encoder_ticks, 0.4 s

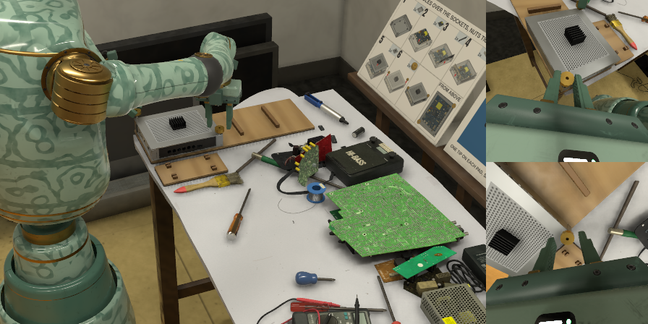R joints 82 -16 -101 48 110 -90 -143, 488 112 77, 0 0 -100, 82 -57 0, 40. L joints 68 88 -127 130 -60 -24 -57, 310 275 74, 61 -52 -60, -65 -76 0, 22. Torso joints 318. Base. Camera -199 -1526 1159, 35 75 -56, 91 -42 0
2986,1867,893,2590,3300,1029,421,40,2827,3047,608,3527,1369,1775,1395,22,318,0,0,2048

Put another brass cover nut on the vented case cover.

2986,1867,893,2591,3300,1029,422,40,2815,3028,606,3508,1348,1757,1426,0,318,0,0,2048
